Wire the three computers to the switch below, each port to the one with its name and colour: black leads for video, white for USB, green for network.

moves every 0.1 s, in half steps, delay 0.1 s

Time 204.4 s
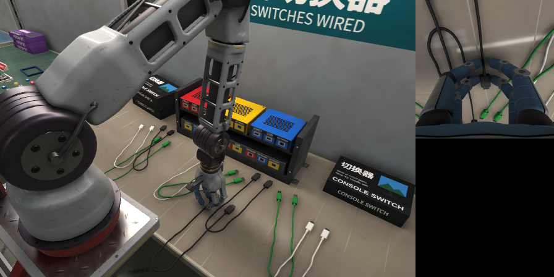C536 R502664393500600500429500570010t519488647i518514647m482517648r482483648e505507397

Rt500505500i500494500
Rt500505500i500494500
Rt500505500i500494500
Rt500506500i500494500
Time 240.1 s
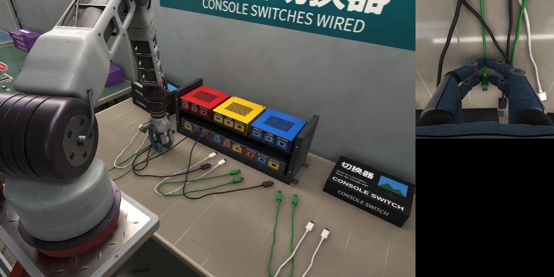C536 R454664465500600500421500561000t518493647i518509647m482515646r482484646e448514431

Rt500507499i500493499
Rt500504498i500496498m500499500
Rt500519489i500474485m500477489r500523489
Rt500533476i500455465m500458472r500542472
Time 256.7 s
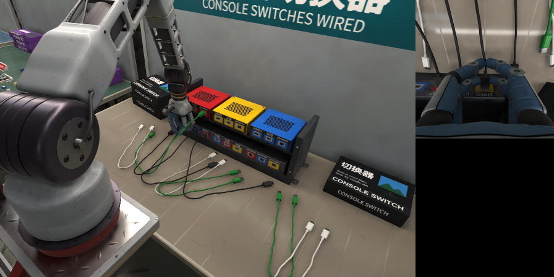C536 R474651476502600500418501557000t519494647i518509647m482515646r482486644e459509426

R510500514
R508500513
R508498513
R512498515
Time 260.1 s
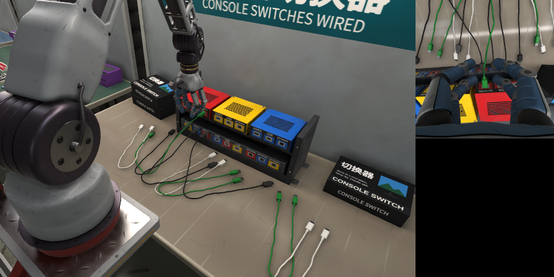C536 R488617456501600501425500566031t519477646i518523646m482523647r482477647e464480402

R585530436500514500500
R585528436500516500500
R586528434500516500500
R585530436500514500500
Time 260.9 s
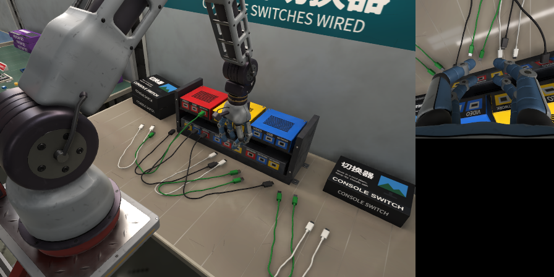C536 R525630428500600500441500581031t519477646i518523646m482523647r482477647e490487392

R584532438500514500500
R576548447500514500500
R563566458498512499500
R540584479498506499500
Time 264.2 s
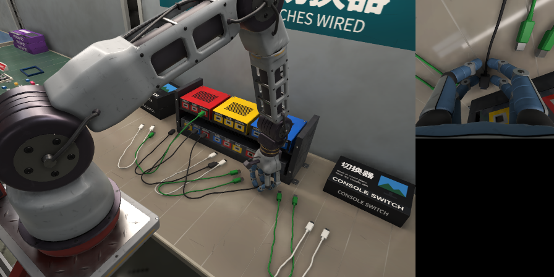C536 R549664412500600500454500589007t519489647i518512646m482518647r482481647e516516390

Rt500505500i500495500
Rt500505500i500495500
Rt500506500i500495500
Rt500506499i500494499
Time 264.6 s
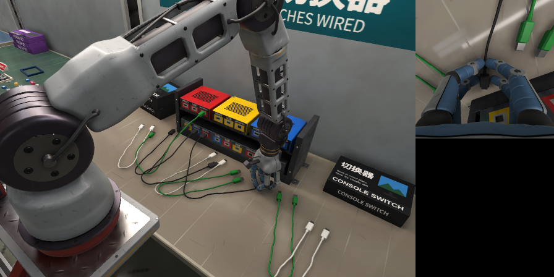C536 R549664412500600500454500589000t519493648i518509647m482518647r482481647e516516390

Rt500507499i500493499
Rt500504498i500495498m500498499r500502499
Rt500520489i500473485m500475489r500524490
Rt500534476i500455464m500456472r500544473
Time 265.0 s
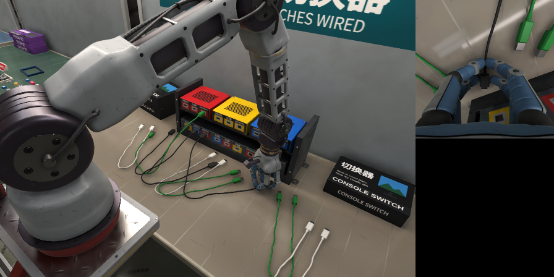C536 R549664412500600500454500589000t519494648i518508648m482517646r482482646e516516390

Rt500542465i500447447m500449457r500552458
Rm500450458
Ri500450450r500550459
hold
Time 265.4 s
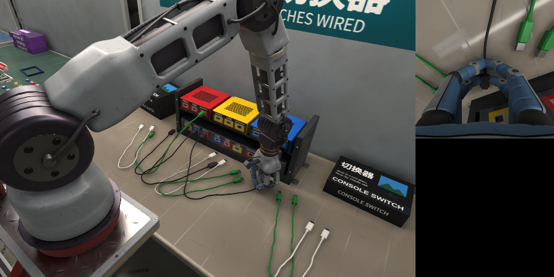C536 R549664412500600500454500589000t519496647i518505646m482515645r482485645e516516390

hold
hold
R498484499
R498460499
R498428496t500540466
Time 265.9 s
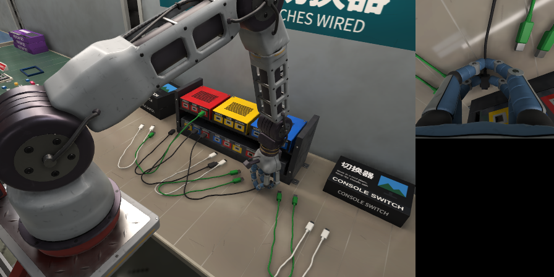C536 R549663412500600500454500589000t519496647i518505646m482515645r482485645e515515390

R495406497
R490394501
R479398510499498502500
R456414526500494500500
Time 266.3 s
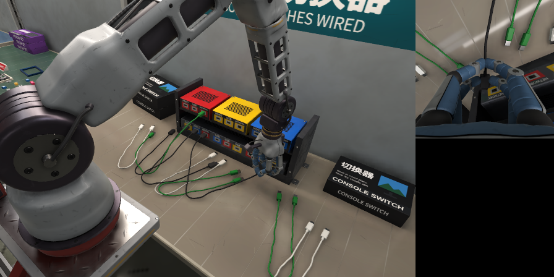C536 R547644412500600500454500589000t519496647i518505646m482515645r482485645e508499385

R434434545500490500500
R421458558500486500500
R415474564500486500500
R414480566500486500500
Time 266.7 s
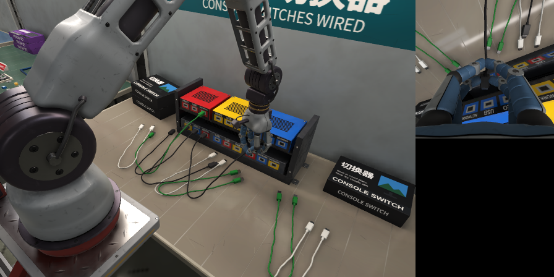C536 R535629420501600500448500585000t519496647i518505646m482515645r482485645e495487387

R414480566502486501500
R414480566502486501500
R412478564500486500500
R412480564499486502500
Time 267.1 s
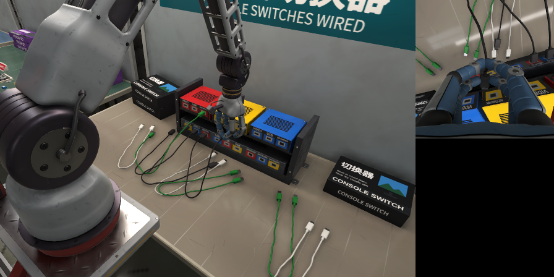C536 R516625435501600501439500580000t519496647i518505646m482515645r482485645e483483394

R412480564501486503500
R414480566502486501500
R412478564500486500500
R413480567500486500500
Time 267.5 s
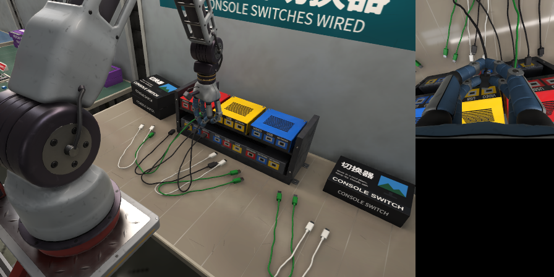C536 R497620449501600501431500573000t519496647i518505646m482515645r482485645e470481400

R414480566502486501500
R414480566502486501500
R418486563500486500500
R440516559500490500500
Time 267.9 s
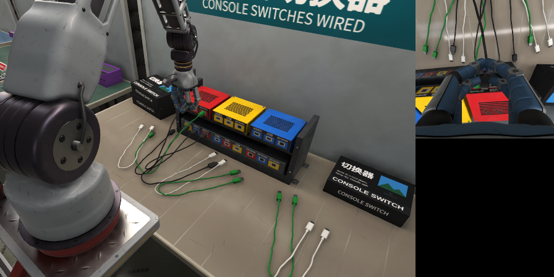C536 R478615464501600501424500565000t519496647i518505646m482515645r482485645e458481405

R468546548502494501500
R491554532502496501500
R502542518
R506524506
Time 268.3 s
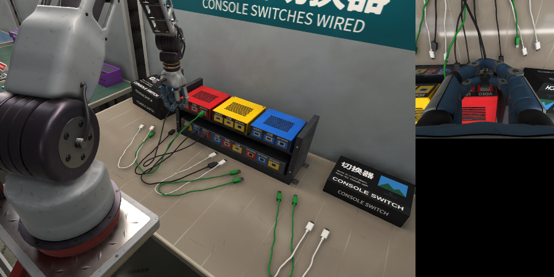C536 R469622474501600501420500560000t519496647i518505646m482515645r482485645e454488413

R503508502
hold
hold
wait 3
R505500503500496500500
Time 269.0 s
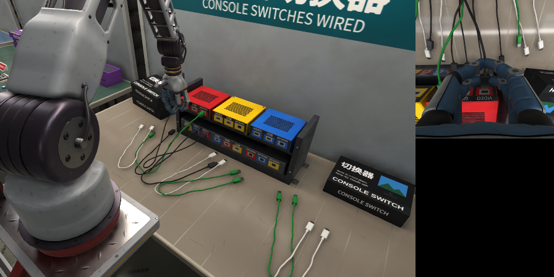C536 R470626475501600502420500560000t519496647i518505646m482515645r482485645e454491415

R508500505500492500500
R508500505500494500500
R506500506
R506500506
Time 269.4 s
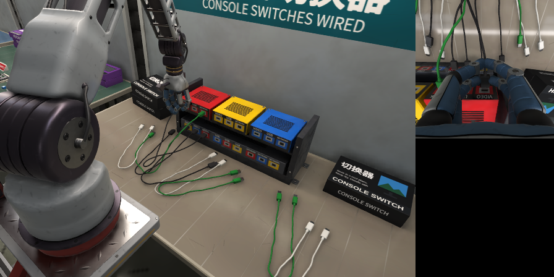C536 R471626476501600502418500557000t519496647i518505646m482515645r482485645e455491416

R506500506
R506500506
R504500508
hold
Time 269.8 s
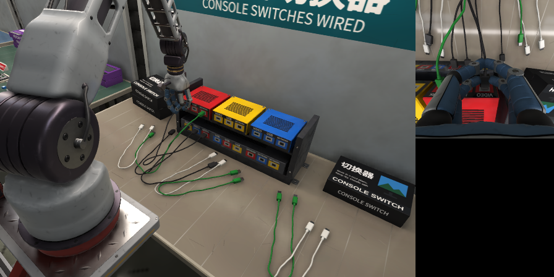C536 R472626477501600501418500557000t519496647i518505646m482515645r482485645e455492416

hold
R506498506
R506498509
R506498509
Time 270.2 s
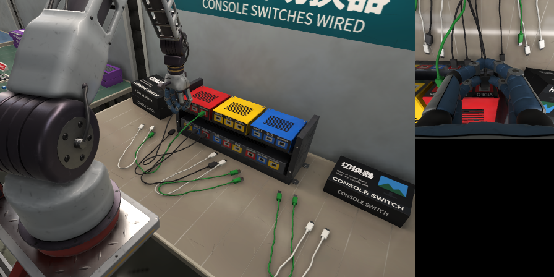C536 R472625477501600501418500557000t519496647i518505646m482515645r482485645e456492416

hold
hold
R508498510
R510498514
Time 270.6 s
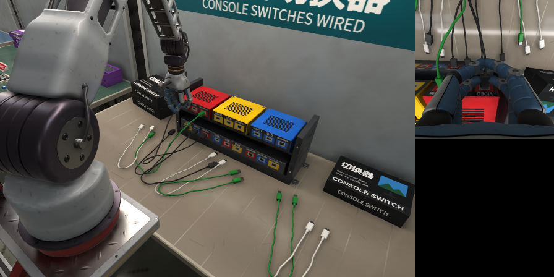C536 R472625477501600501418500557000t519496647i518505646m482515645r482485645e456492416

R512500515
R511500517
R510498514
R512496515
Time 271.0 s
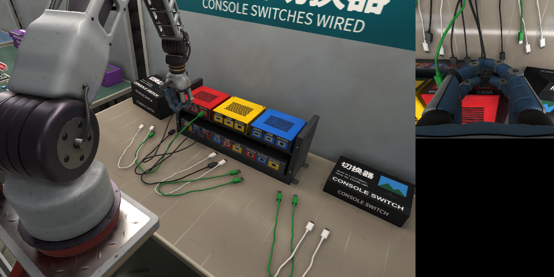C536 R473625478501600501418500557000t519496647i518505646m482515645r482485645e456493417

R511496517
hold
hold
R514496519
R516496523
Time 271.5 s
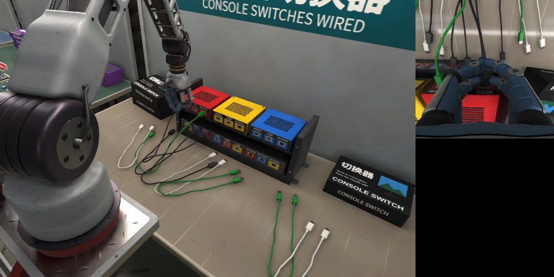C536 R473625478500600500418500557000t519496647i518505646m482515645r482485645e456493417

hold
hold
hold
R508496510t500536471i500453457m500452464r500546465
R502496501t500517487i500473481m500470484r500529485
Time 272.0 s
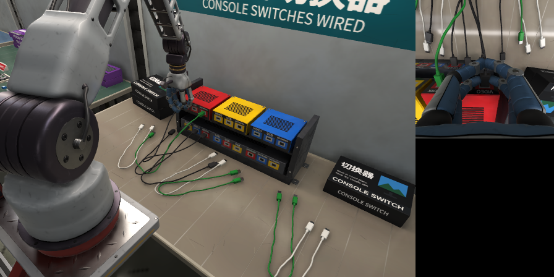C536 R473625479500600500418500557000t519496647i518505646m482515645r482486645e456494417

R500498500t500491498i500505498m500497499r500502499
Rt500482500i500518500m500507501r500492501
Rt500480501i500521502m500508501r500491501
Rt500488501m500507500r500491501
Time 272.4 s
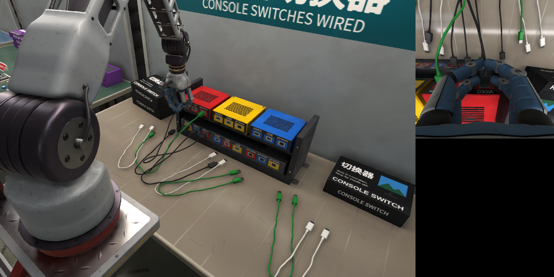C536 R473625478501600501418500557000t519492645i518506644m482517646r482484646e456493416

Rt500497500i500506501m500503500r500496501
Rt500501500i500501500r500500501
Ri500499500m500499500r500501500
hold
R498498499i500499500
